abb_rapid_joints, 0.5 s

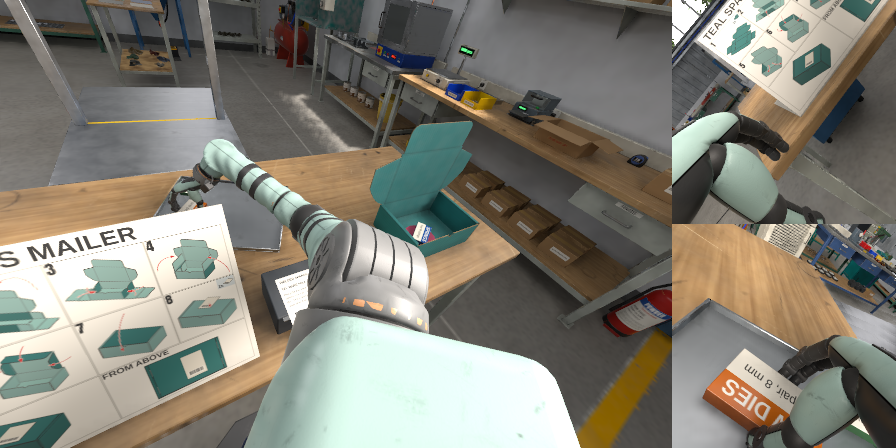R joints 28 49 14 69 91 -86 5, 543 -498 819, -2 22 -97, 99 11 0, 48, tips 13 8 104, 18 68 105, 4 69 105. L joints 16 82 -18 123 113 -46 -21, 415 254 886, 11 -18 -98, -49 85 -21, 62, tips 12 -2 104, 17 -76 105, 4 -77 106. Torso joints 210. Base. Head -76 42. Camera 99 -81 1336, 7 -72 -69, -96 -24 16
T_ROB_R: MoveAbsJ [27.7,49.1,14.1,69.4,90.5,-85.6,4.7], vmax, fine, tool0;
T_ROB_R: g_MoveTo 47.9;
T_ROB_R: Set_thumb [12.9,7.9,104.5];
T_ROB_R: Set_index [17.9,67.9,105.0];
T_ROB_R: Set_middle [3.6,68.9,105.0];
T_ROB_L: MoveAbsJ [15.9,82.3,-17.9,122.7,113.1,-45.8,-21.0], vmax, fine, tool0;
T_ROB_L: g_MoveTo 61.5;
T_ROB_L: Set_thumb [12.5,-2.3,104.5];
T_ROB_L: Set_index [17.3,-75.9,105.2];
T_ROB_L: Set_middle [3.8,-77.0,105.5];
Set_torso [209.9];
Set_base [0.0,0.0,0.0];
Set_head [-75.9,42.0];

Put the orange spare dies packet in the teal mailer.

T_ROB_R: MoveAbsJ [25.2,52.0,15.1,75.1,93.6,-88.5,9.7], vmax, fine, tool0;
T_ROB_R: g_MoveTo 31.7;
T_ROB_R: Set_thumb [13.9,29.4,101.5];
T_ROB_R: Set_index [17.0,53.9,103.0];
T_ROB_R: Set_middle [3.6,61.6,104.0];
T_ROB_L: MoveAbsJ [15.7,82.4,-17.7,122.8,113.1,-45.7,-21.1], vmax, fine, tool0;
T_ROB_L: g_MoveTo 61.1;
T_ROB_L: Set_thumb [12.3,-2.1,104.4];
T_ROB_L: Set_index [17.4,-75.4,105.3];
